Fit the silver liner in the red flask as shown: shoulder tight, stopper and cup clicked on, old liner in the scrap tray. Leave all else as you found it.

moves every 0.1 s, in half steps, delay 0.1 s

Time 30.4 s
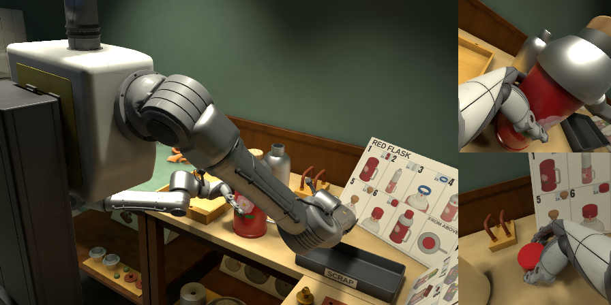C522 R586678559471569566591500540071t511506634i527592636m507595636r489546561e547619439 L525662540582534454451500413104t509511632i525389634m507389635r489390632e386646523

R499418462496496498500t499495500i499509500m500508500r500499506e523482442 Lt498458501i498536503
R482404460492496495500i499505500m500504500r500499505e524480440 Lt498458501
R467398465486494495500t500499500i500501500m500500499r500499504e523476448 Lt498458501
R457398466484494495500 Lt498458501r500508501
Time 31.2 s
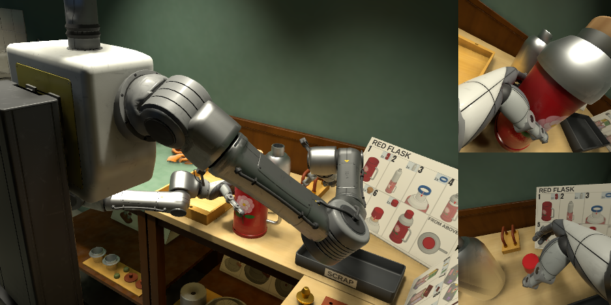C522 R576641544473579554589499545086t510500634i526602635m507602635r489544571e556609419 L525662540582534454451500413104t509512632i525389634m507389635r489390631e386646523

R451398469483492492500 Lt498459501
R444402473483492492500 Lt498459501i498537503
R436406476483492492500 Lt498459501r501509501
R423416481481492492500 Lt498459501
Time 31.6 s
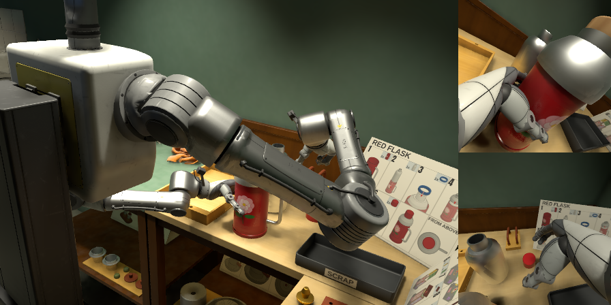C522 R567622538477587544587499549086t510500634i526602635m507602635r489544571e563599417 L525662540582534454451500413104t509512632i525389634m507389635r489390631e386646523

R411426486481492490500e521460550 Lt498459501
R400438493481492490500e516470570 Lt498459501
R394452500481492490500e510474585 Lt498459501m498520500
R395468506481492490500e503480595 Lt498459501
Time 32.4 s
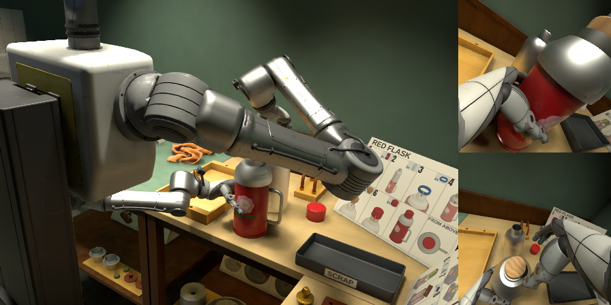C522 R532605536485596523583499556086t510500634i526602635m507602635r489544571e568586443 L525662540582534454451500413104t509512632i525389634m507389635r490390631e386646523

R470498503e503472530 Lt498460501
R484498503e505478514 Lt498460501r500509501
R492498501e506480505 Lt498460501
Lt498460501
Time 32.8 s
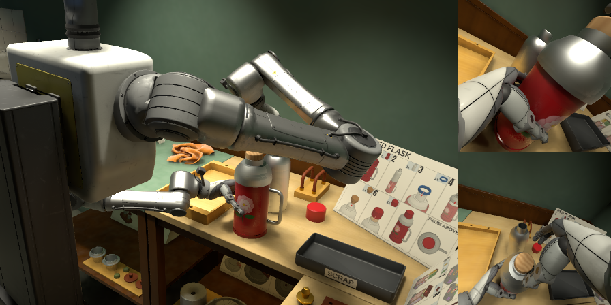C522 R526605537487597520582499557086t510500634i526602635m507602635r489544571e568580450 L525662540582534454451500413104t509512632i525389634m507389635r489390631e386646523

Lt498460501
Lt498460501r500510502
Lt498460501i498538503
Lt498460501
Lt498460501r501509501
R498502500t500503500i500498500m500498500 Lt498460501
R498522502t501506500i500495500m500494500 Lt498460501
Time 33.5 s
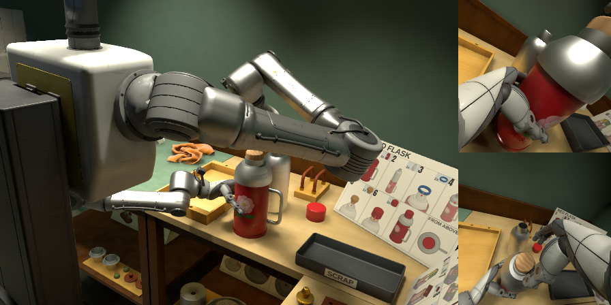C522 R526605537486597520582500557085t510500634i526602635m507602635r489544571e569578450 L525662540582534454451500413104t509512632i525389634m507389635r489390631e386646523

R496542504t501509500i500492500m500491500 Lt498460501
R495550506t502510500i500490500m500489500 Lt498460501r500510502
R495546508500500500500t502511500i500489500m500489500 Lt498460501
R495530506t502511500i500489500m500489500 Lt498460501
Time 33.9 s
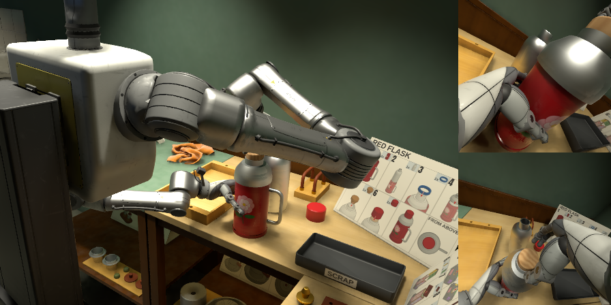C522 R526613538486597520582500557065t512510634i526592635m507592635r489544571e568582449 L525662540582534454451500413104t509512632i525389634m507389635r489390631e386646523

R496514502t502511500i500489500m500489500 Lt498460501r500509501
R498504500t502510500i500489500m500489500 Lt498460501
Rt499497500m500501500 Lt498460501
Rt501515498i499493499m499494498r500500499 Lt498460501r500510502
Rt503533491i498486496m499486495r500500497 Lt498460501i498539503
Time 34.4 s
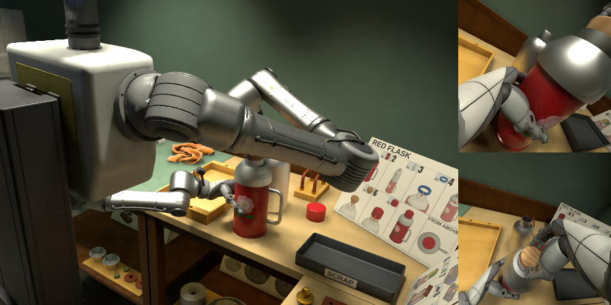C522 R526616539486597520582500557049t513516634i527581636m507583635r489544571e567584449 L525662540582534454451500413104t509512632i525389634m507389635r489390631e386646523

Rt505547484i497479494m499479493 Lt498460501
Rt505545484r500500497 Lt498460501r501509501
Rt505545484i497475494m499477493r500500497 Lt497460501
Rt505545484r500500497 Lt497460501
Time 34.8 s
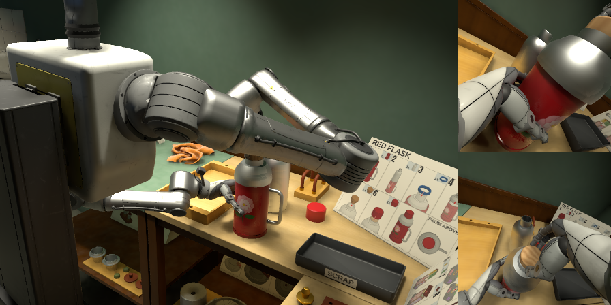C522 R526616539486597520582500557045t514520634i527581635m506581635r489544568e567584449 L525662540582534454451500413104t509511632i525389634m507389635r489390631e386646523

R498496500t505545484r500500497 Lt497460501
R498480500t505545483r500501497 Lt497460501r500510502
R498458500t505546483r500501497e503484510 Lt498460500
R508434499500502500500t505546483i496475493r500501497e509470511 Lt498460500
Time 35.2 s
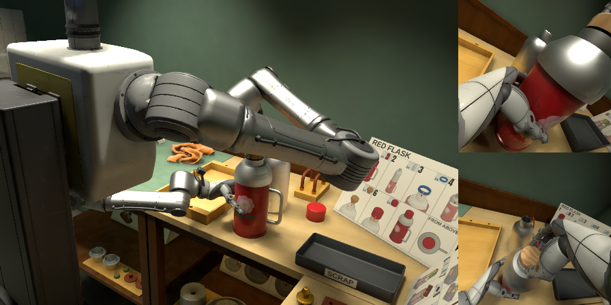C522 R526614539486597520582500557044t514520634i527581636m506580635r489545564e567584449 L525662540582534454451500413104t509512632i525389634m507389635r489390631e386646523

R524426498500504500500t505545483e518442504 Lt497460500
R558442499500510500500t505545483r500501498e526430480 Lt498460501i498539502m499520500r500509501
R589466498500514500500t505545483 Lt498460501r500508501
R603498495500518500500t504545483r500501499 Lt498459501m499519500
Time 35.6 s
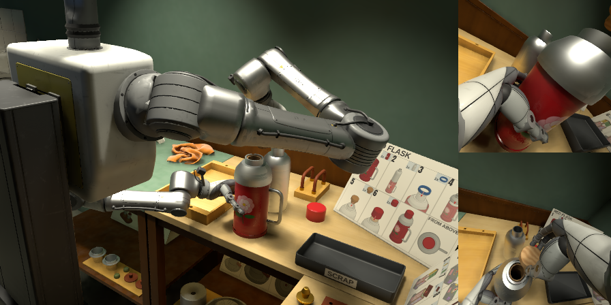C522 R534602539487597521585500553044t514520634i527581636m505580635r489546561e571573449 L525662540582534454451500413104t509512632i525390634m507390635r489391632e386646523

R601524495500518500500t504545483 Lt498459501
R589550496500518500500t504545483 Lt498459501r500509501
R577568497500518498500t504545483 Lt498459501
R569582496500518498500t504545483 Lt498460501
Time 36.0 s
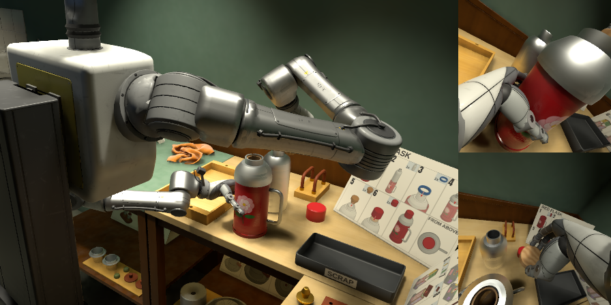C522 R555608538489597521591501542044t514520634i527581636m505580635r489546560e573572439 L525662540582534454451500413104t509512632i525390634m507390635r489391631e386646523

R562588498500516498500t504545483e490546479 Lt498460501
R560590498502516498500t504545483 Lt498459501
R560590498502516498500t504545483 Lt498459501
R560590498500518498500t504545483m501478492 Lt498459501
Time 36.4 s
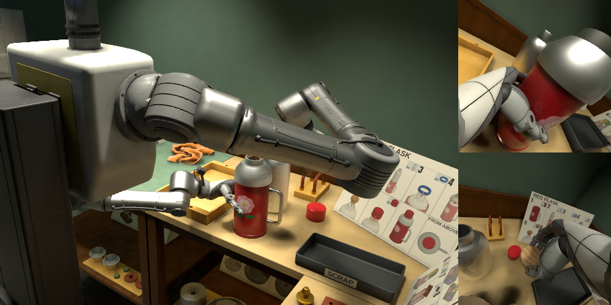C522 R569626538492597523595500531044t514520634i527581636m505580635r489546560e571579434 L525662540582534454451500413104t509512632i525390634m507390635r489391631e386646523

R560590498500516498500t504545483 Lt498459501
R558590497502516498500t504545483 Lt498459501
R558588499502516498500t503545483 Lt498459501
R558588497500516498500t503545483e479544514 Lt498459501
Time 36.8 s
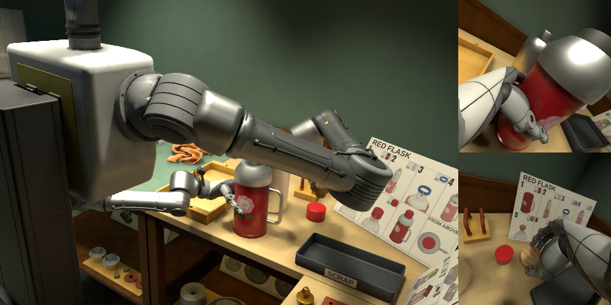C522 R582645537495597523598501520044t514520634i527581636m507580635r489546560e569586433 L525662540582534454451500413104t509512632i525390634m507390635r489391631e386646523

R558588499500516498500t503545483 Lt498459501
R548586498502514498500t503545483m500479493 Lt498459501
R534580499502510498500t503545483 Lt498459501
R520570498500506498500t503545483 Lt498459501
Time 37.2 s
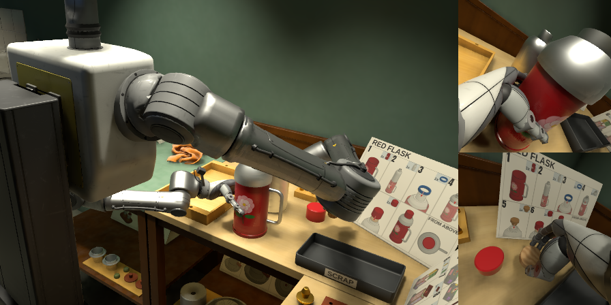C522 R594663537497597524600501509044t514520634i527581636m507581635r489546560e565594436 L525662540582534454451500413104t509512632i525390634m507390635r489391631e386646523

R508562499500504498500t503545484 Lt498459501
R500548500t503545484 Lt498459501
R496534500t503545483 Lt498459501
R496516502t503545483 Lt498459501
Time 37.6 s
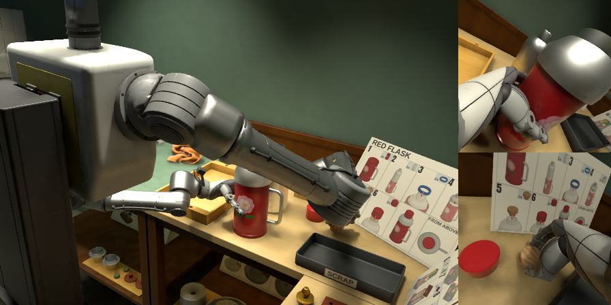C522 R597675537498597524600500507044t514520634i527581636m507581635r489546560e562599439 L525662540582534454451500413104t509512632i525390634m507390635r489391631e386646523

Rt503545483 Lt498459501
Rt503545483 Lt498459501
Rt503545483 Lt498459501r501509501
Rt502535490i496481496m500484495 Lt498459501
Rt500512498i499493499m500494499 Lt498459501
R498500500500502500500t500499500i500501500m500500501 Lt498459501
Rm500501500 Lt498459501
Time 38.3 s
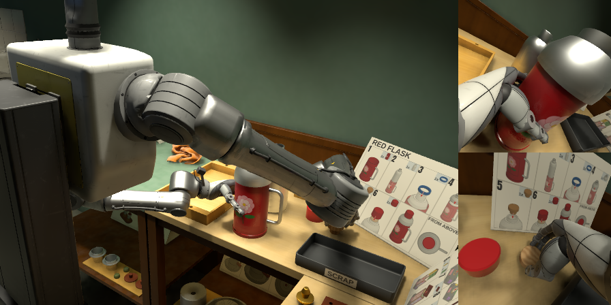C522 R596676537498597524600500507045t513519634i527581636m507581635r489546560e561600439 L525662540582534454451500413104t509512632i525390634m507390635r490391631e386646523

R496500500500502500500i500501500 Lt498459501
Rt500501500i500501500m500501500 Lt498459501r500510502
R498494500t500498500i500503500m500503500 Lt498459501
R498476496t499494500i499506500m500507500r500499503 Lt498459501
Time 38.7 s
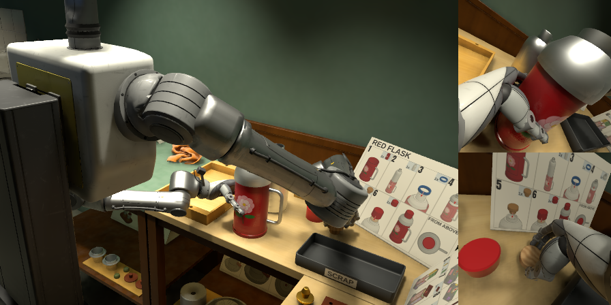C522 R596677537499597524600500506049t513517634i527583636m507583635r489546560e561601440 L525662540582534454451500413104t509512632i525390634m507390635r490391631e386646523

R495456493500504500500t499492500i499508500m500510500r500498506 Lt498459501r500509501
R480436494498526500500t499492500i499509500m500511500r500497507e517468516 Lt498459501
R464426499496552500500t499492500i499510500m500510500r500498507e518448550 Lt498459501
R454424502494572501500t499492500i499510500m500510500r500499505e514434586 Lt498459501
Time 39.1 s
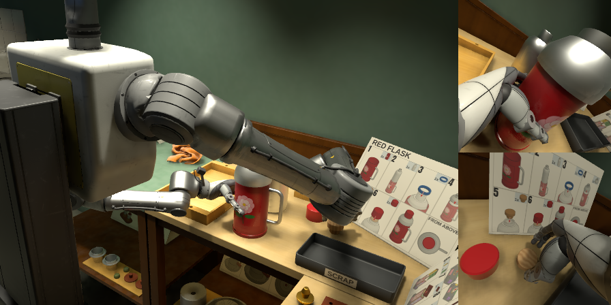C522 R595669536500597524600500499066t512510634i526592636m507593636r489544566e563597439 L525662540582534454451500413104t509512632i525390634m507390635r489391631e386646523

R447428505494582501500t499491500i500509500m500509500e504426609 Lt498459501
R445430505492588503500t499494500m500505500r500500502e493424620 Lt499459501
R447428505492588503500i500501500e481428621 Lt499459501
R447428505491588505500m500499500e474428612 Lt499459501
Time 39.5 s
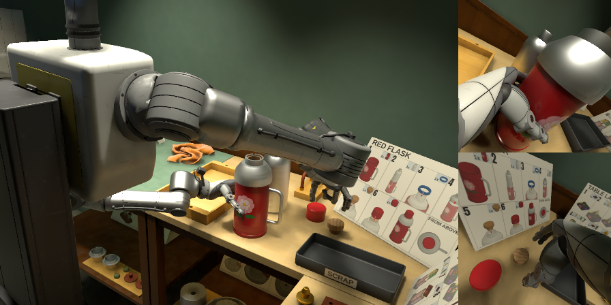C522 R586655536511598519584501446087t510500634i526603636m507604636r489543571e565583457 L525662540582534454451500413104t509512632i525390634m507390635r489391631e386646523

R447430505493588505500e469430602 Lt499459501
R447430505495588506500e465438591 Lt499459501
R449430503495588508500e467442575 Lt499459501
R449428503497590508500e470448562 Lt499459501
